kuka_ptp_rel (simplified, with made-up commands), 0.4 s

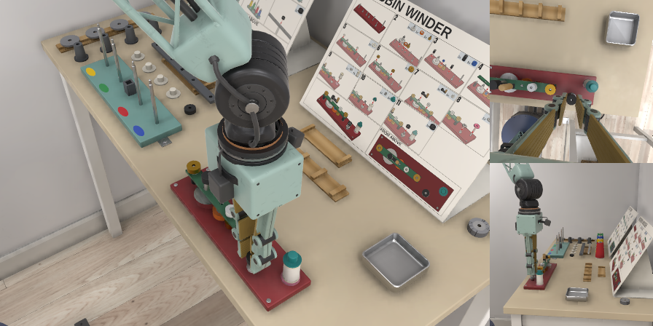R joints 35 37 105 0 37 -33, 648 -429 890, 1 0 -100, -3 -100 0, 24. Torso joints 57. Camera 358 -846 1602, 39 59 -71, 83 -56 -1

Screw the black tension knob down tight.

PTP_REL {A1 -0.18, A2 0.06, A3 -0.12, A4 -0.55, A5 0.24, A6 36.32}
GRIP(14.2)
